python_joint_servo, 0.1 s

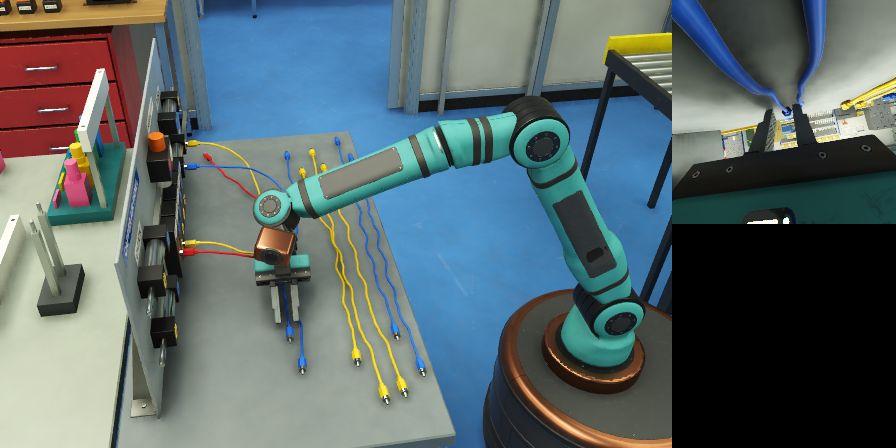R joints -13 25 86 56 79 -109, 820 358 867, -21 79 -58, -97 -25 0, 25. Camera 617 1256 1803, 9 -79 -61, -99 -11 0
arm.servo_j([-0.222, 0.440, 1.504, 0.982, 1.382, -1.896])
arm.gripper.move(0.025)

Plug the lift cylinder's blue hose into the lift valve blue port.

arm.servo_j([-0.227, 0.437, 1.510, 0.983, 1.377, -1.894])
arm.gripper.move(0.037)
